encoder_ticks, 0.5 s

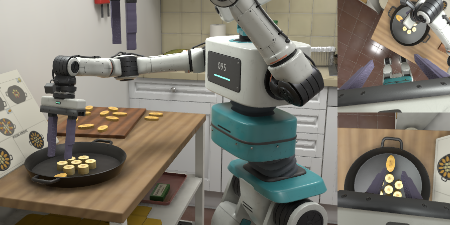R joints 84 23 -74 66 79 -88 -2, 617 -122 75, 16 15 -98, 69 -72 1, 49. L joints 147 -14 -136 38 -14 109 -140, 440 -19 405, 0 0 -100, 0 -100 0, 128. Torso joints 341. Base. Camera 804 1228 556, -36 -90 -26, -93 37 -1
2999,2306,1211,2803,2946,1051,2024,49,3724,1893,505,2480,1884,3286,451,128,341,0,0,2048

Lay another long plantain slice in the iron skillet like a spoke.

2996,2509,1216,2967,2981,995,2119,49,3725,1894,505,2483,1884,3283,451,128,342,0,0,2048
